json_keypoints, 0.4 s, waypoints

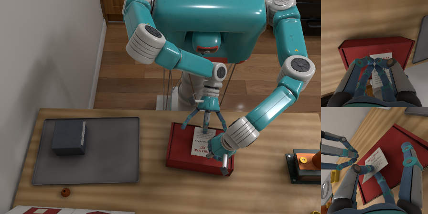R 469 -8 952, 78 -11 -61, -61 9 -79, 2, tips 0 -10 121, 78 0 120, 0 6 120, -78 0 121. L 559 17 958, -9 -23 -97, 60 -79 13, 7, tips 0 10 123, 10 0 123, 0 -10 123, -10 0 123. Base. Camera 944 -151 1899, -51 -2 -86, -3 100 0
{"right": {"points": [374.7, 4.4, 1025.3, 475.4, -9.2, 960.5, 461.8, -7.2, 942.9], "thumb": [0.0, -10.1, 121.3], "index": [78.2, 0.0, 120.4], "middle": [0.0, 5.6, 120.2], "ring": [-78.2, 0.0, 120.7]}, "left": {"points": [569.8, 43.9, 1074.6, 566.9, 6.2, 960.0, 550.8, 27.2, 956.6], "thumb": [0.0, 9.9, 123.1], "index": [9.9, 0.0, 123.3], "middle": [0.0, -10.2, 123.0], "ring": [-10.0, 0.0, 123.2]}, "base": [0.0, 0.0, 0.000]}

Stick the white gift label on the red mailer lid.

{"right": {"points": [371.0, 4.6, 1012.9, 475.9, -9.7, 953.6, 453.8, -6.5, 924.9], "thumb": [0.0, -14.7, 123.0], "index": [95.5, 0.0, 108.9], "middle": [0.0, 15.2, 122.8], "ring": [-96.5, 0.0, 108.6]}, "left": {"points": [555.3, 10.8, 1053.0, 555.3, -27.0, 938.4, 539.1, -6.1, 934.6], "thumb": [0.0, 9.7, 123.4], "index": [9.7, 0.0, 123.3], "middle": [0.0, -9.5, 123.6], "ring": [-9.9, 0.0, 123.3]}, "base": [0.2, 0.0, 0.000]}
